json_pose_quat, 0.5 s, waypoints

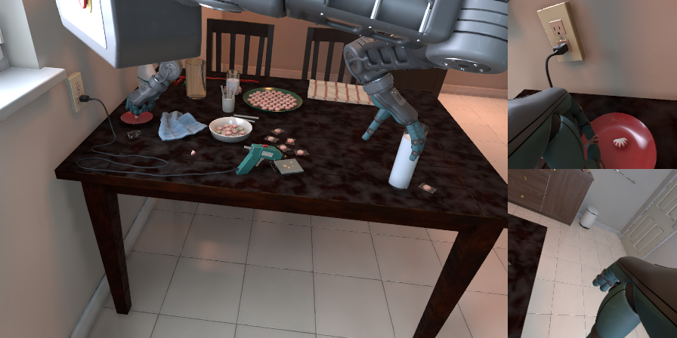R 486 -292 232, 1 3 -100, 35 -94 -2, 96, tips 15 -12 123, 21 106 124, 4 106 125, -13 107 122. L 190 529 42, 3 31 -95, 100 -9 1, 3, tips 18 -31 106, 19 -54 108, 7 -44 68, -10 -41 60. Base. Camera -262 -703 649, 53 65 -55, 80 -60 6
{"right": {"position": [0.486, -0.292, 0.232], "rotation": [0.013, -0.984, -0.177, -0.010], "gripper": 0.096, "thumb": [0.015, -0.012, 0.123], "index": [0.021, 0.106, 0.124], "middle": [0.004, 0.106, 0.125], "ring": [-0.013, 0.107, 0.122]}, "left": {"position": [0.190, 0.529, 0.042], "rotation": [0.104, -0.728, -0.668, -0.118], "gripper": 0.003, "thumb": [0.018, -0.031, 0.106], "index": [0.019, -0.054, 0.108], "middle": [0.007, -0.044, 0.068], "ring": [-0.010, -0.041, 0.060]}, "base": [0.000, 0.000, 0.000]}

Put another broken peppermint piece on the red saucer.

{"right": {"position": [0.486, -0.293, 0.232]}, "left": {"position": [0.187, 0.547, 0.004], "rotation": [0.103, -0.728, -0.668, -0.117], "gripper": 0.000, "thumb": [0.018, -0.033, 0.105], "index": [0.019, -0.051, 0.106], "ring": [-0.010, -0.041, 0.061]}}
